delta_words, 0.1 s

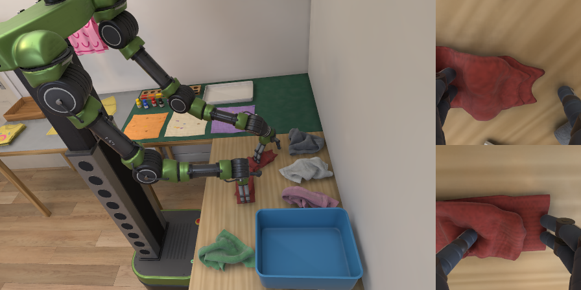R -55 1042 829, 0 100 -2, 1 -2 -100, 78, tips 0 -48 146, 12 47 147, -12 47 147. L 80 1043 1056, -2 100 -1, 84 2 54, 125, tips 0 71 145, 12 -71 146, -12 -71 147. Base. Camera 1062, -11 66 74, 99 17 0

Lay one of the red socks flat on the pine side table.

R down 1 tipaway 0 open 1t500500500i500500500m500500500 L right 4 away 3 tipaway 0 open 1t500500500i500499500m500501500 B500500500
